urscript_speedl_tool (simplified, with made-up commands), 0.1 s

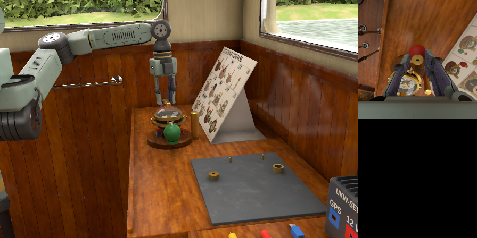R -64 328 1225, 0 100 0, 88 0 47, 35. Base. Camera 1266, -1 32 95, 100 4 0

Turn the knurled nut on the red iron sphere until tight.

speedl(in_tool([0.000, 0.000, 0.000, 0.00, -0.01, -0.52]), a=5)
rq_move(181)
set_base([0.000, 0.000, 0.00])
